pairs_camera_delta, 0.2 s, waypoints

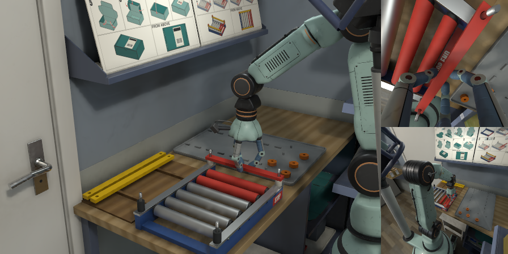R 161 112 1333, 1 93 37, 58 -30 76, 25, tips 0 -23 147, 15 11 145, -16 11 145. Base. Camera 1527, -1 -93 -37

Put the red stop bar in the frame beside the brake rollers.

position x=+0 y=+0 z=+0 grip=+4 thumb thumb_x=+0 thumb_y=-3 thumb_z=+0 index index_x=+3 index_y=+1 index_z=+0 middle middle_x=-3 middle_y=+1 middle_z=+0 | base forward=+0 left=+0 turn_left=+0.0
